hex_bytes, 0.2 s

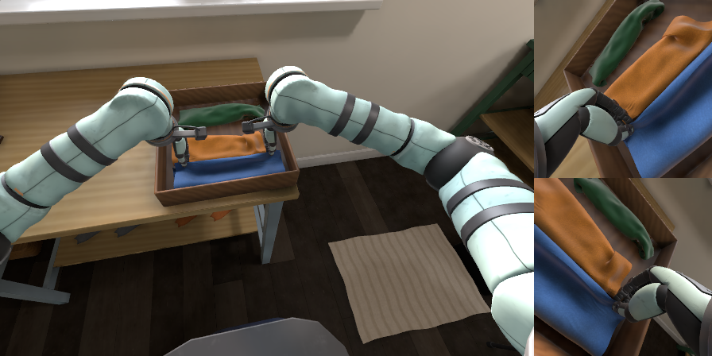R 31 451 370, 5 96 -27, -18 28 94, 0, tips 13 37 103, 18 48 105, 4 47 104. L -172 452 331, 5 96 -27, 18 -28 -94, 0, tips 13 -36 102, 18 -48 104, 4 -47 104. Base. Camera 491, 4 84 54, 100 -5 0

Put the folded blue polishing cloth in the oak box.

7FC80E808800800800FFF8008008008008008008008008007FD7FF808800800800FFF800800800800800800800800800800800800
